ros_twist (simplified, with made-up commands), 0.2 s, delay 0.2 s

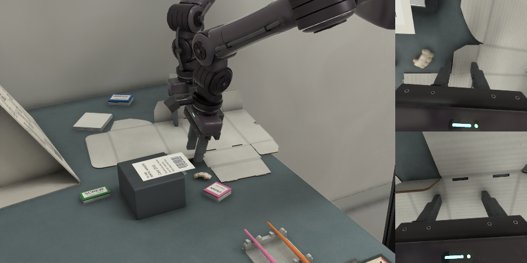R 512 -179 15, 0 -1 -100, -99 -16 0, 77. L 529 40 35, 19 -18 -96, 22 -95 22, 37. Base. Camera 650 1084 614, -11 -89 -45, -99 14 -3

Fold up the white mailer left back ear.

right_twist: {linear: {x: 0.001, y: -0.003, z: -0.001}, angular: {x: 0.00, y: 0.00, z: 0.00}}
right_gripper: {position: 0.078}
left_twist: {linear: {x: 0.012, y: -0.080, z: 0.063}, angular: {x: -0.38, y: 0.01, z: -0.14}}
left_gripper: {position: 0.035}
cmd_vel: {linear: {x: 0.000, y: 0.000}, angular: {z: 0.00}}
